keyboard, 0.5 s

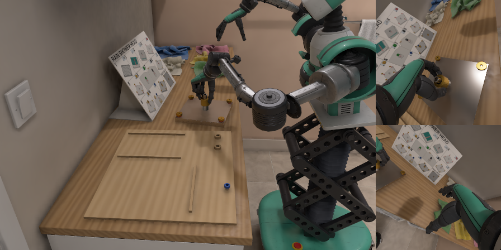R 191 386 1501, 0 100 0, -100 0 10, 96, tips 15 -12 123, 21 106 124, 4 106 125, -13 107 122, -28 104 102. L 57 553 1207, 1 100 0, 54 0 -84, 38, tips 17 -22 124, 24 -74 125, 6 -74 125, -10 -40 60, -21 -40 54. Base. Camera 625, -1 49 87, 100 3 0

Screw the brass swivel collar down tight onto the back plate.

L> w1 q58 x7 thumb -2 -2 0 index 0 4 0 middle 0 4 0 ring 0 0 6 little 0 1 5
